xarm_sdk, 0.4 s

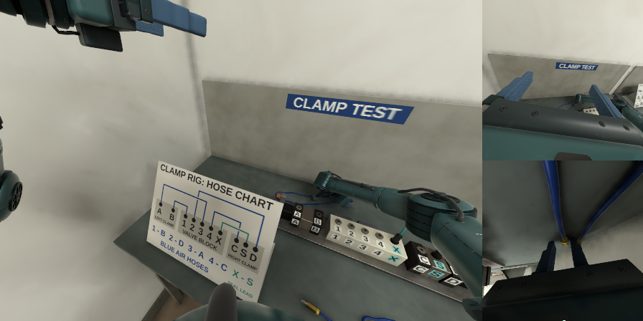R 549 -512 16, 7 -72 -69, 99 10 -1, 28. L 441 67 602, 67 -72 -18, -74 -68 -3, 110. Base. Camera 116 -7 579, 81 -7 -58, -9 -100 0
right.set_servo_cartesian([548.9, -512.4, 15.6, -179.5, 46.5, 96.3])
right.set_gripper_position(218)
left.set_servo_cartesian([440.6, 66.6, 601.7, -171.0, -79.5, -56.2])
left.set_gripper_position(850)
base.move(0.0, 0.0, 0.0)

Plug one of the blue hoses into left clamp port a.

right.set_servo_cartesian([553.9, -511.8, 14.6, -179.3, 46.4, 96.4])
right.set_gripper_position(0)
left.set_servo_cartesian([441.4, 66.1, 601.6, -171.1, -79.4, -56.1])
